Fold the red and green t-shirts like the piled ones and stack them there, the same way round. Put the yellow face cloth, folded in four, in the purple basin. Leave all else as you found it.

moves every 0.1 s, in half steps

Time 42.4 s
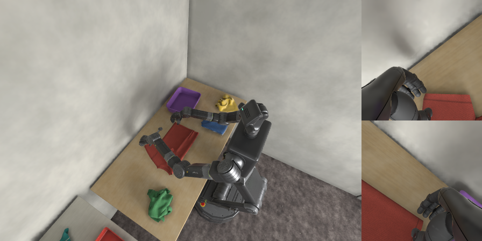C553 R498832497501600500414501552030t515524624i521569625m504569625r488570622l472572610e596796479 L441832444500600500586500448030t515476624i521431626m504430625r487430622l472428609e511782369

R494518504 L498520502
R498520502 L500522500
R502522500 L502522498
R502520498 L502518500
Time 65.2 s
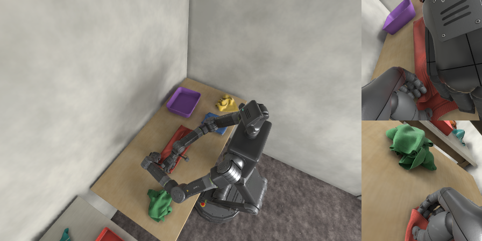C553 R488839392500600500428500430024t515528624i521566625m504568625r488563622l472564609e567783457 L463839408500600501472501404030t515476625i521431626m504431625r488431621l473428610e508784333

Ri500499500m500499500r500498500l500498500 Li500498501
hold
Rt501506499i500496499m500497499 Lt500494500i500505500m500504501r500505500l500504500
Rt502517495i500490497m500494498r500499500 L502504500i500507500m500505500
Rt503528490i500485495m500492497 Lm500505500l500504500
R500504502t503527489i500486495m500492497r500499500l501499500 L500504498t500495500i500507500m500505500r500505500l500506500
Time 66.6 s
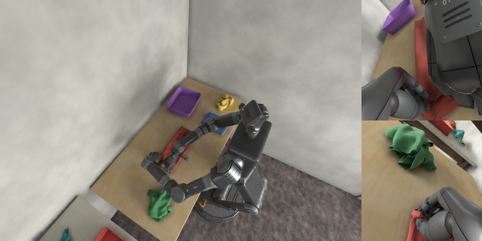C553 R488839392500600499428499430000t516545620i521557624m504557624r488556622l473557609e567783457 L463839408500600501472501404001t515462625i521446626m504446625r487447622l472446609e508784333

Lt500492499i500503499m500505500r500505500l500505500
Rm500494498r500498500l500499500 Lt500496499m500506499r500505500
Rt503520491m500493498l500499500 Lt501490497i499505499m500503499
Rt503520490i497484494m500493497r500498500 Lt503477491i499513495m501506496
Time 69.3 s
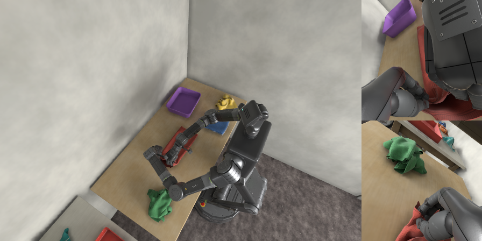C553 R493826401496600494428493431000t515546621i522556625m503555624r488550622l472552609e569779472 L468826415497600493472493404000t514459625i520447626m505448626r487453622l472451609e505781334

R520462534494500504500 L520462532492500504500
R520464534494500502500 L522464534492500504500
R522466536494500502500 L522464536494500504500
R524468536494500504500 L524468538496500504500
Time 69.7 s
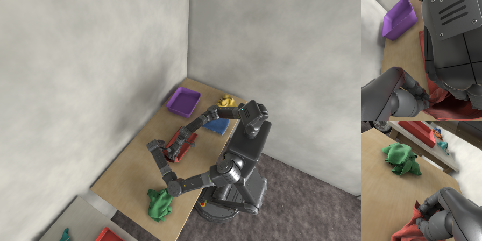C553 R497819408494599489428488432000t515546621i522556625m503555624r488550622l472552609e574778481 L472819422493599488472487405000t514459625i520447626m505448626r487453622l472451609e503779339

R524472536494500504500 L524470538496500504500
R526474540494500502500 L526474540494500504500
R526478542494500502500 L526478542494500504500
R526482542494500504500 L526482542494500502500
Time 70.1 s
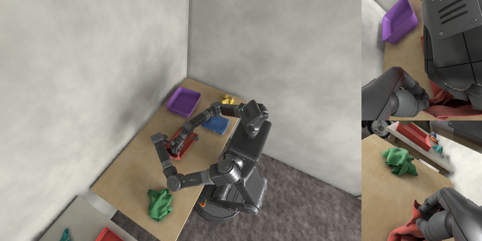C553 R502814416491598485428483432000t515546621i522556625m503554624r488550622l472552609e581777489 L477814431491598485473483405000t514459625i520447626m505448626r487453622l472451609e502777346

R528486542494500504500 L528484544494500504500
R528488544494500504500 L528486544494500504500
R528488544494500502500 L528488544494500504500
R528488544494498502500 L528490544494500504500
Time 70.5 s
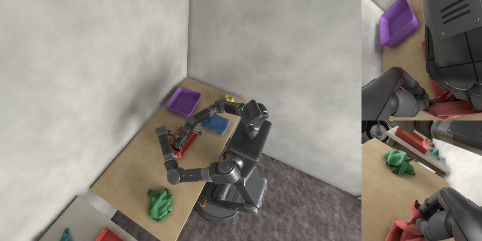C553 R508812425488597481429478433000t515546621i522556625m503554624r488550622l472552609e591777497 L482812440488597480473477406000t514459625i520447626m505448626r487453622l472451609e502776356

R528490544494500504500 L530490544494500504500
R528494544494500504500 L528492544494500504500
R526496540494500502500 L526496542
R516498524 L516496526498500502500
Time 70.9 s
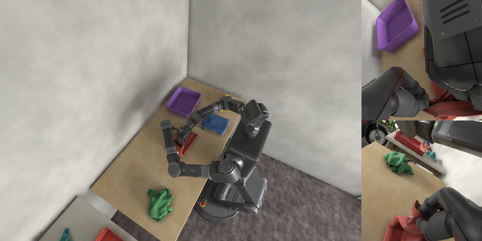C553 R513810434486596477429474434000t515546621i522556625m503554624r488550622l472552609e601776503 L488811449486596476474473407000t514459625i520447626m505448626r487453622l472451609e503774365

R506498506
hold
hold
hold
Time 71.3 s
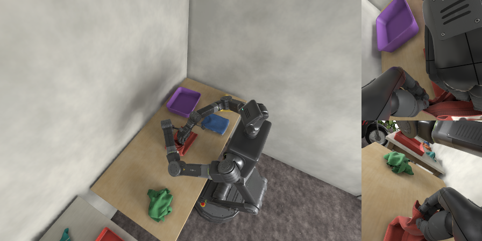C553 R513810434486596477429474434000t515546621i522556625m503554624r488550622l472552609e601775504 L488811449486596476474473407000t514459625i520447626m505448626r487453622l472451609e503774367

hold
L502498498
R502498496 L502498496
hold
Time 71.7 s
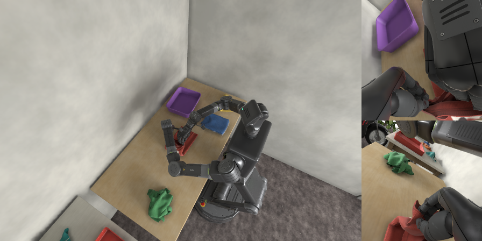C553 R513810434486596477429474434000t515546621i522556625m503554624r488550622l472552609e601775504 L488811449486596476474473407000t514459625i520447626m505448626r487453622l472451609e503774366

hold
hold
hold
R510504516498500502500 L510504514498498502500
R520510530496500502500 L520510530498496504500
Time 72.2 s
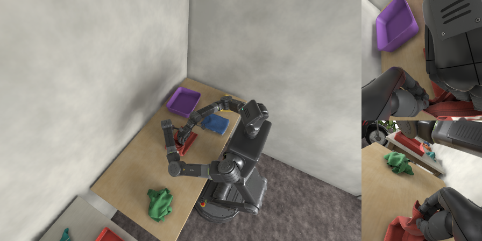C553 R514811435486596476430473434000t515546621i522556625m503554624r488550622l472552609e603775504 L488811450486596475475472407000t514459625i520447626m505448626r487453622l472451609e504774367

R524514536496500502500 L526512538496496504500
R524514536496500504500 L524512538496496504500
R522514536496500504500 L522512536498496504500
R522514534496498502500e536492514 L522514534498496504500
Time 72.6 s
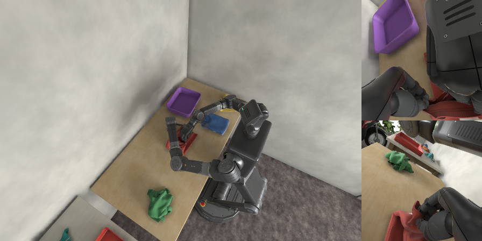C553 R519814443483595473430470435000t515546621i522556625m503554624r488550622l472552609e612775507 L493814458484595472478469407000t514459625i520447626m505448626r487453622l472451609e507774375

R522516532496498502500 L522516534498496504500
R520518532496500502500 L522516534498496504500
R520518534496500502500 L520516532498496504500
R520518532496500502500 L522516532498496504500
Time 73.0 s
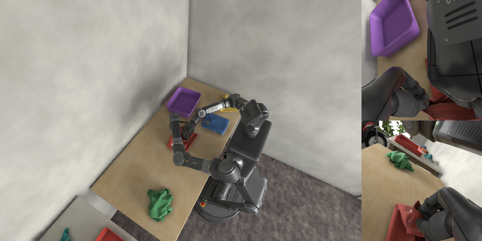C553 R523818451482594470431466436000t515546621i522556625m503554624r488550622l472552609e619775509 L498818466482594470482467407000t514459625i520448626m505448626r487453622l472451609e511774383

R520518532496500502500 L522518532498496504500e514486534
R520520530 L522520532498498504500e508478532
R520522530498500502500 L520520530e508478532
R520522528 L520520530500498502500e512480534
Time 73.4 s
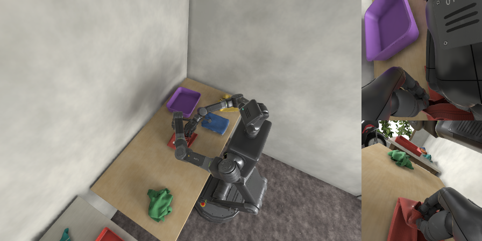C553 R528823458481593468432464437000t515546621i522556625m503554624r488550622l472552609e625776509 L502823473481593468485464408000t514459625i520448626m505448626r487453622l472451609e514770390

R518522530498500502500 L520520530500498502500e516480536
R518522528 L520522530498498502500e520480538
R518524528498500500500 L520524530498498502500e524480540
R518524528498500500500 L520522530e528480540
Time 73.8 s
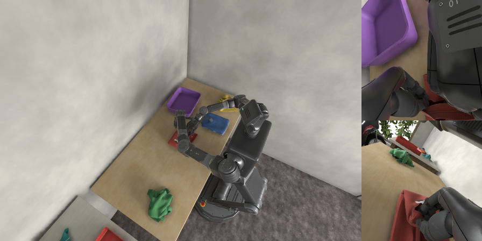C553 R532828464480592466432462437000t515546621i522556625m503554624r488550622l472552609e630777508 L507828480480592466487463408000t514459625i520448626m505448626r487453622l472451609e518766398

R518524528498500502500 L518522528500498502500e534482542
R516524526 L516522526e538484542
R512514514 L512514516500500502500
R504502502500500500500
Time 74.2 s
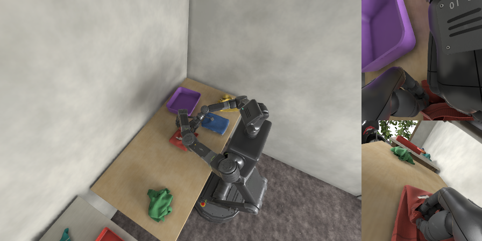C553 R535833470479591465433461438000t515546621i522556625m503554624r488550622l472552609e633778507 L510833486479591465488462408000t514459625i520448626m505448626r487453622l472451609e525762406

R500498498
hold
hold
hold
hold
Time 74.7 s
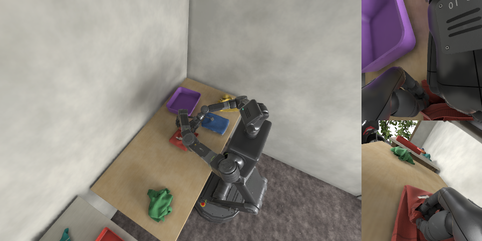C553 R535833470479591465432461438000t515546621i522556625m503554624r488550622l472552609e633778507 L510833486479591465488462408000t514459625i520448626m505448626r487453622l472451609e525763406

R508500496 L504500498
R514504494 L506502498
R516504494 L508502498
R514502494 L510502498
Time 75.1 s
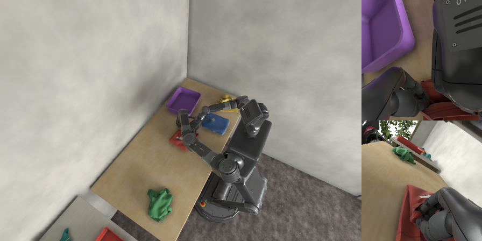C553 R537834469479591465432461438000t515546621i522556625m503554624r488550622l472552609e635778507 L511834486479591465488462408000t514459625i520448626m505448626r487453622l472451609e526763406

R510502496
hold
hold
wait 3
R500496496 L500498496
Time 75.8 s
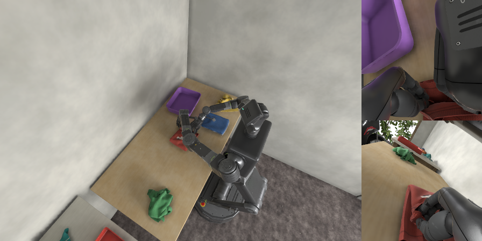C553 R538835469479591465432461438000t515546621i522556625m503554624r488550622l472552609e636778506 L512834486479591465488462408000t514459625i520448626m505448626r487453622l472451609e526763406

hold
hold
hold
R502496500502500498500t503519491i498484494m501494498r500502500l500502500 L502496498504500498500t504470485i499518492m500508496r500498500l500499500
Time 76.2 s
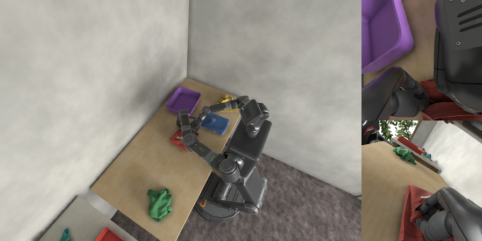C553 R538834469479591465432461438000t515546621i522556625m503554624r488550622l472552609e636778507 L511834486479591465488462408000t514459625i520448626m505448626r487453622l472451609e526763406

R502496500504500496500t502505497i499495497m501502499r499508500l499507501 L502494498506500496500t502487493i500502498m500499498r500493500l498492501
R502496502506500496500t500488502i499506499m501510500r500511500l500513501 L502494498506498496500t501507499i500491500m500489500r499483500l499485501
R502496502508500496500t500482503i499511500m500512501r500515500l500514500 L502494500506498498500t500515500i500486499m500486500r500485500l500483500e490496494
R504494502506500498500t500479503i499511500m500511501 L502494500506500498500t500519501i500486499m500486500r501491500e488492494
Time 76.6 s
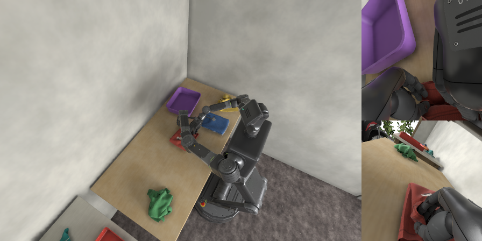C553 R539834470482593470431466436015t515533623i521563625m504564625r488563622l472565610e635776508 L512834486481593469488467407014t515466624i521438626m504437626r487438622l471435610e523764403

R504494500506500498500t500488502i500507501m500505501l501506499 L502494500506500496500t500512501i500491500m500493500r501493500l501494499e488494492
R504496500506502496500t500496500i500502500 L504494500508500496500t500504500i500497500m500498500l501497499e490500492
R502496502506502496500t500501500 L502494500506500496500i500501500
R500496500504500498500i500499500 Lt500499500
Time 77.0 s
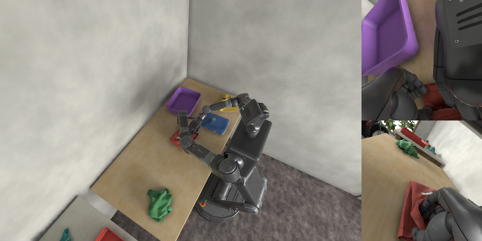C553 R539834471484595473430470435026t515526624i521567625m504567625r488567622l473569609e635774509 L512833487484595473487471405026t515474624i521433625m504433625r488433622l472431609e521763401

hold
hold
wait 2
L500496496502500500500
hold
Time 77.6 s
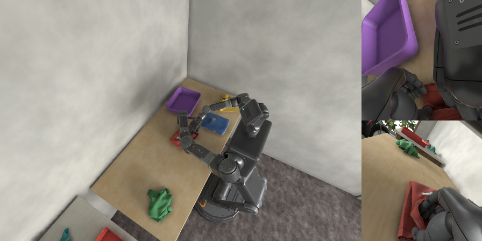C553 R539834471484595473430470435025t515527624i521567625m504567625r488567622l473569609e635774509 L512833487484595474486471405025t515473624i521433625m504433625r488433622l472431609e520763401

R504496506506502496500 L504498504506500498500
R512496518514506492500 L512496516514502492500
R516494524520510486500 L514494520520504488500e492506492
R516494522522510484500 L512494516524506486500e484506482
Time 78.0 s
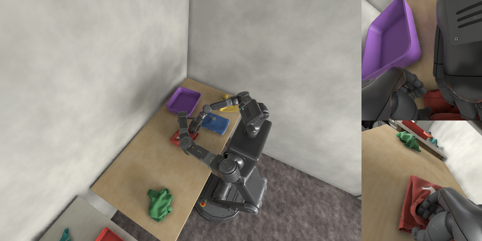C553 R541833474489598482426480436025t515527624i521567625m504567625r488567622l473569609e636770511 L514833490489598482484480403025t515473624i521433625m504433625r488433622l472431609e519765400

R514488516522514484500 L508490508522506486500e482508476
R514480510516522488500 L502482500518504488500e480504478
R512472504510526492500 L500474496512504492500e478494480
R512464502508526494500 L500466496510504496500e478486484
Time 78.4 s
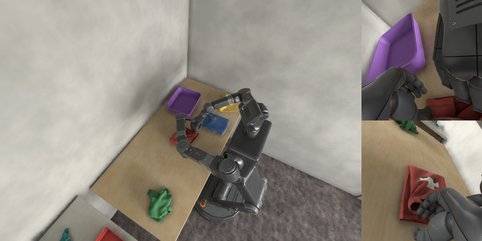C553 R545830478497600495416495446025t515527624i521567625m504567625r488567622l473569609e638765514 L515830492497600495479495402025t515473624i521433625m504433625r488433622l472431609e515765395

R512462498508524496500 L502464496508502496500
R512460494508520496500 L500462496506502496500
R510470492504514496500 L500470496504502496500
R504484496502508498500
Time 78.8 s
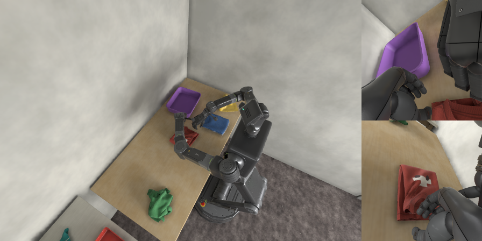C553 R547823478499600500409500459025t515527624i521567625m504567625r488567622l473569609e641762515 L515823492499600500477500403025t515473624i521433625m504433625r488433622l472431609e511763392

hold
L502498498
hold
hold
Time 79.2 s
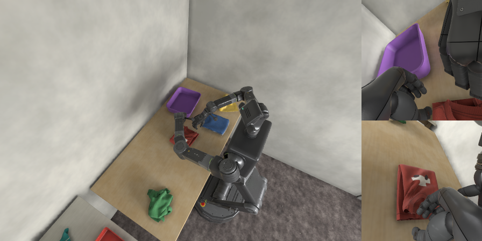C553 R547822478500600500408500460025t515527624i521567625m504567625r488567622l473569609e641762515 L516822492500600500477500403025t515473624i521433625m504433625r488433622l472431609e511763392

hold
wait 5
R500496494 L500498496 B500499500
R498496492 L498498492 B500497500
R496498490 L496498490 B500496500
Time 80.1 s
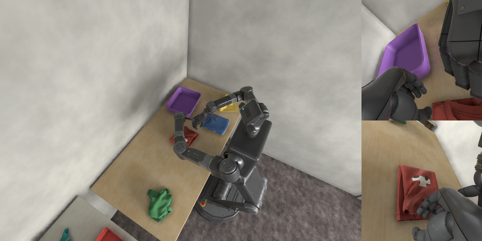C553 R547822477500600500408500460025t515527624i521567625m504567625r488567622l473569609e641762515 L515822492500600500477500403025t515473624i521433625m504433625r488433622l472431609e511763392

R494498488 L494498488 B500494500
R492498484 L492498484 B500492500
R492498482 L492498482 B500491500
R490498480 L490498480 B500490500
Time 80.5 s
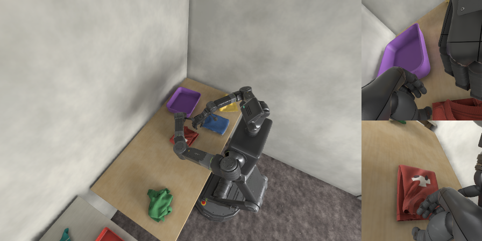C553 R547822478500600500408500460025t515527624i521567625m504567625r488567622l473569609e640764517 L516822492500600500477500403025t515473624i521433625m504433625r488433622l472431609e511763392

R488498478 L488498476 B500488500
R486498476 L486498474 B500487501
R486498474 L488496476 B500486501
R486498472 L486496472 B500485500
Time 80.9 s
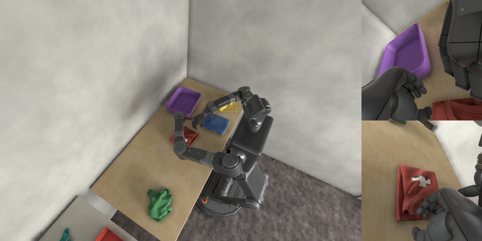C553 R547822477500600500409500460025t515527624i521567625m504567625r488567622l473569609e638767521 L515822492500600500478500403025t515473624i521433625m504433625r488433622l472431609e511764392

R486498470e474510496 L486498470 B499485500
R484496470 L484498470 B499484500
R484496470 L482498470 B500484500
R484498470 L484496470 B500484500
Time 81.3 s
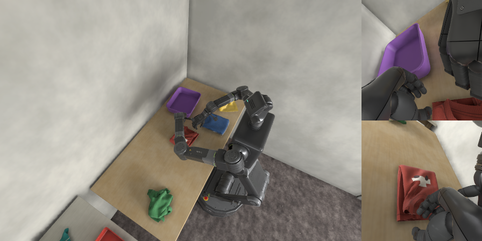C553 R547822478500600500409500460025t515527624i521567625m504567625r488567622l473569609e637770526 L515822492500600500478500403025t515473624i521433625m504433625r488433622l472431609e511764392

R484500470 L484498472 B500484501
R484498470 L484498470e486496474 B500483501
R484496470 L486498472e488496474 B500484500
R486498472 L484496472e490498476 B499485500
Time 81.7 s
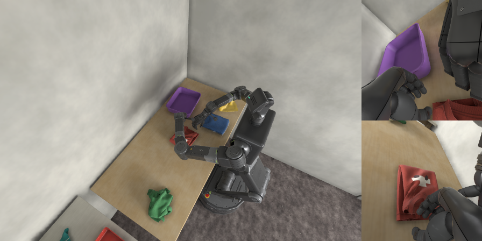C553 R547822478500600500409500459025t515527624i521567625m504567625r488567622l473569609e635774530 L515822492500600500478500403025t515473624i521433625m504433625r488433622l472431609e512764392

R486498472 L486498472e492498476 B499486500
R488498474 L488498474 B500487500
R488498476 L488498476 B500488500
R488498478 L488498480 B500489500
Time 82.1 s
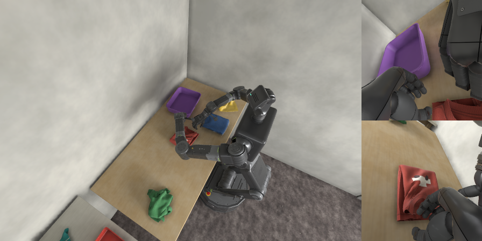C553 R547822477500600500409500460025t515527624i521567625m504567625r488567622l473569609e633776532 L515822492500600500478500403025t515473624i521433625m504433625r488433622l472431609e514764392

R490498482 L490498482 B500490500
R494498484 L494496484 B500491500
R494498486 L494498486502502500500 B500493501
R496498488 L496498488 B500495501
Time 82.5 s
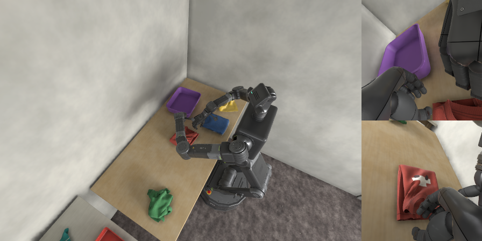C553 R547822478500600500409500459025t515527624i521567625m504567625r488567622l473569609e632778534 L515822492500600501477501403025t515473624i521433625m504433625r488433622l472431609e515764392

R496498492 L496498490500500500500 B500497500
hold
hold
hold
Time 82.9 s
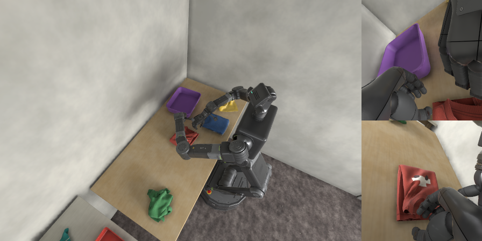C553 R547822478500600500409500459025t515527624i521567625m504567625r488567622l473569609e632778534 L515822492500600501477501403025t515473624i521433625m504433625r488433622l472431609e515764392

R500498496500502500500t500499500i500501500r500501500l500501500 L502498498500502500500
R496500490500514500500t500493500i500507500m500506500r500507500l500507500 L502500496500508500500t500506500i500494500m500494500r500494500l500494500
R490500482500526500500t500490500i500510500m500509500r500510500l500510500 L500502492500516500500t500509500i500491500m500491500r500491500l500491500
R486500478500530500500t500492500i500508500 L500504490500520500500
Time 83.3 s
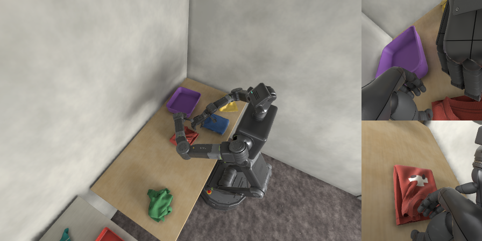C553 R545823475500600500404500471039t515520624i521574625m504574625r488575622l473577609e630781532 L515823491500600500469500405038t515479625i521427625m504426625r488426622l472424609e515764392

R486502478500532500500 L500504490500522500500t500505500l500495500
R488502478500532500500 L502504492500522500500
R488502478502532500500 L502504492500520500500
R488502482502532502500 L502504492500520500500
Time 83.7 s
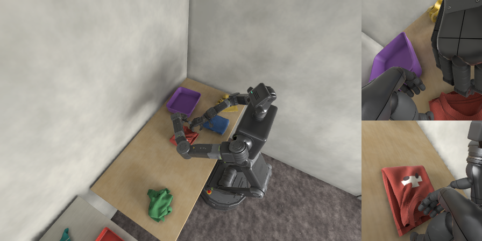C553 R542823471500600500400500495044t515518624i521576625m504576625r488577622l473579609e626787525 L515824489500600501455500411043t515482625i521424625m504424625r488424622l472421609e516765394

R490502482500532502500 L500504494500522500500
R490502484500532500500 L500504494500522500500
R490504484500532500500 L502504494500520500500
R492504486502532500500 L500504494500520500500
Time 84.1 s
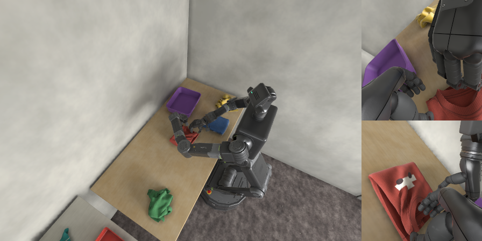C553 R540825468500600500402500519044t515518624i521576625m504576625r488577622l473579609e622793517 L515826488500600501442501419043t515482625i521424625m504424625r488424622l472421609e517766396

R494502486502532500500 L502502496500520500500
R496502488500532500500e480514466 L502502496500522500500
R498504492500532500500 L500504496500522500500
R498504494500532500500 L502504498498520500500
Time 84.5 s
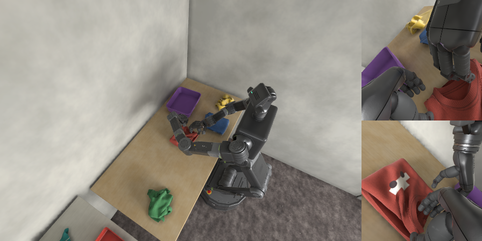C553 R538826466500600500409500542044t515518624i521576625m504576625r488577622l473579609e618797509 L515827488500600501429501429043t515482625i521424625m504424625r488424622l472421609e519766400

R498508496500528500500 L502506498498518502500
R500524498502518500500 L502518498500512502500
R502538498 L500528498
R502528498500500500500 L502522500
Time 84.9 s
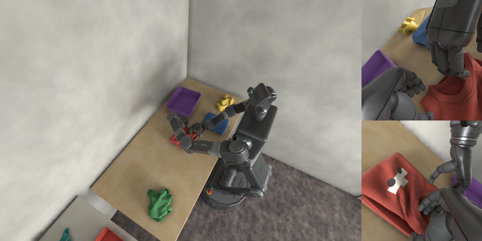C553 R538832466500600500415500552044t515518624i521576625m504576625r488577622l473579609e618800504 L515831487500600500424500435043t515482625i521424625m504424625r488424622l472421609e521767404

R502510500
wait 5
L502498500
R502498500
hold
hold
hold
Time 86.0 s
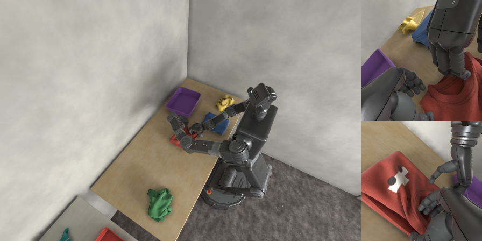C553 R538832466500600500414500552044t515518624i521576625m504576625r488577622l473579609e619800504 L515832488500600500424500435043t515482625i521424625m504424625r488424622l472421609e522768405

R500504498 L502504498
R500514496 L500514498
R498520494 L500522496
R498522494 L500522496
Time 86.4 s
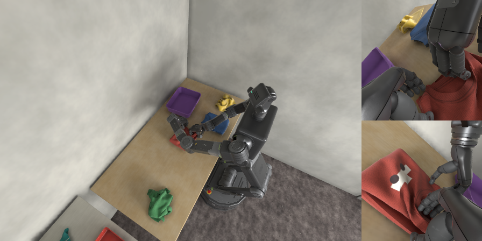C553 R538835465500600500414500552044t515518624i521576625m504576625r488577622l473579609e619801503 L515836487500600500424500434043t515482625i521424625m504424625r488424622l472421609e523769405

R498524494 L500522496
R498524494 L500524498
R500518494 L500520498
Ri501501500
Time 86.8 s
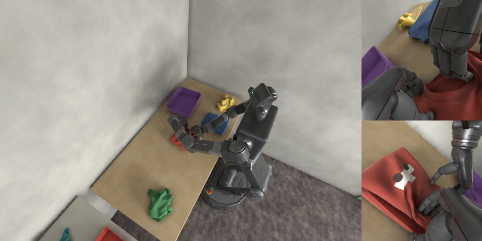C553 R537838465498600501415498552044t515518624i520576625m504576625r488577622l473579609e619801502 L515838487499600500424499434044t515483624i521424625m504424625r488424622l472421609e524770407

R502508498 L500510494
L500508496
hold
Ri501501501 L500506496
R504506498
